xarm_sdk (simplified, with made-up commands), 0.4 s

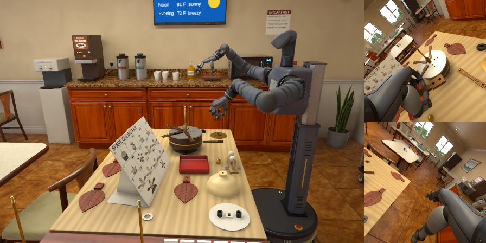R 520 -370 1175, 17 0 -99, 99 0 17, 96, tips 15 -12 123, 21 106 124, 4 106 125, -13 107 122, -28 104 102. L 458 151 990, 1 0 -100, -98 19 -1, 4, tips 18 -33 106, 19 -59 108, 7 -45 63, -10 -42 56, -22 -42 51. Base. Camera 568 1567 1437, 7 -95 -32, -100 -7 -1
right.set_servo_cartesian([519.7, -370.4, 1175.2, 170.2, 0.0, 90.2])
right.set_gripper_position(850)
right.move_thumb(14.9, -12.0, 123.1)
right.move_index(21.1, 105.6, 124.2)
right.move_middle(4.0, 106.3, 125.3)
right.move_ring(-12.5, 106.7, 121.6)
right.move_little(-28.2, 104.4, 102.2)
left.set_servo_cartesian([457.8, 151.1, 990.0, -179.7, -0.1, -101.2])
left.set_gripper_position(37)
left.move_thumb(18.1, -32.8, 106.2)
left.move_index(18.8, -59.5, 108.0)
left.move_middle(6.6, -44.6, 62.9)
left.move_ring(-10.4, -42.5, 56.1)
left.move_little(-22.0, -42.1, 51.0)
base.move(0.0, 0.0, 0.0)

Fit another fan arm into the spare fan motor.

right.set_servo_cartesian([519.8, -370.7, 1175.0, 170.2, -0.1, 90.2])
left.set_servo_cartesian([441.1, 83.6, 1002.0, -180.1, 0.2, -75.2])
left.set_gripper_position(0)
left.move_thumb(18.1, -37.8, 103.4)
left.move_index(20.0, -51.4, 103.7)
left.move_middle(6.7, -44.6, 62.8)
left.move_ring(-10.6, -42.8, 56.1)
left.move_little(-21.6, -42.1, 50.9)
